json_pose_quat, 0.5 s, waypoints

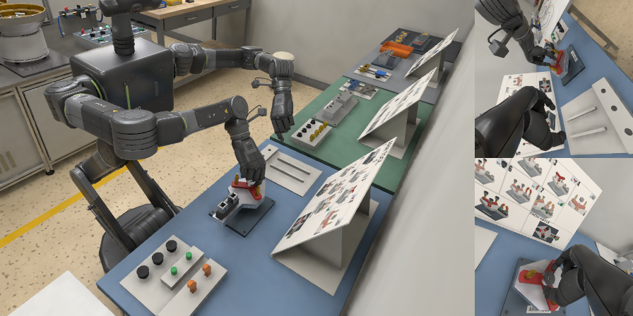R 512 29 966, 0 0 -100, 95 -33 0, 20, tips 15 22 124, 16 71 126, 7 43 69, -10 41 60, -22 40 54. L 490 262 1004, 41 11 -91, -26 97 0, 29, tips 15 -16 125, 15 -77 125, 7 -43 74, -10 -40 66, -22 -39 59. Base. Camera 847 -593 1613, -42 66 -63, 81 58 7
{"right": {"position": [0.512, 0.029, 0.966], "rotation": [0.000, -0.814, -0.580, 0.001], "gripper": 0.020, "thumb": [0.015, 0.022, 0.124], "index": [0.016, 0.071, 0.126], "middle": [0.007, 0.043, 0.069], "ring": [-0.010, 0.041, 0.060], "little": [-0.022, 0.040, 0.054]}, "left": {"position": [0.490, 0.262, 1.004], "rotation": [0.214, -0.126, 0.968, 0.027], "gripper": 0.029, "thumb": [0.015, -0.016, 0.125], "index": [0.015, -0.077, 0.125], "middle": [0.007, -0.043, 0.074], "ring": [-0.010, -0.040, 0.066], "little": [-0.022, -0.039, 0.059]}, "base": [0.000, 0.000, 0.000]}

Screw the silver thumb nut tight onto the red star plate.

{"right": {"position": [0.511, 0.029, 0.965], "rotation": [-0.001, -0.441, -0.898, 0.001], "index": [0.016, 0.071, 0.125], "middle": [0.007, 0.043, 0.074], "ring": [-0.010, 0.040, 0.065], "little": [-0.021, 0.040, 0.058]}, "left": {"position": [0.490, 0.263, 1.004], "rotation": [0.214, -0.126, 0.968, 0.028], "gripper": 0.030, "index": [0.015, -0.078, 0.125], "middle": [0.006, -0.044, 0.075], "little": [-0.021, -0.039, 0.059]}}
